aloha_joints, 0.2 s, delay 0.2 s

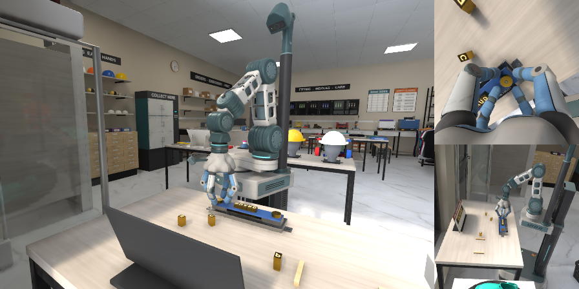R joints -88 86 1 138 0 41 160, 325 174 53, 0 0 -100, -93 -37 0, 41, tips 0 -30 158, 30 0 157, 0 30 157, -30 0 158. Torso joints 594. Base. Camera 765 706 324, -62 -77 -12, -78 63 1
[-1.530, 1.500, 0.024, 2.402, -0.002, 0.712, 2.791, 0.26, 0.000, -0.030, 0.158, 0.030, 0.000, 0.157, 0.000, 0.030, 0.157, -0.030, 0.000, 0.158, 0.594, 0.000, 0.000, 0.000]

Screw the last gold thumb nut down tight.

[-1.524, 1.497, -0.055, 2.367, -0.002, 0.825, 2.736, 0.52, 0.000, -0.052, 0.158, 0.051, 0.000, 0.157, 0.000, 0.051, 0.157, -0.052, 0.000, 0.158, 0.594, 0.000, 0.000, 0.000]
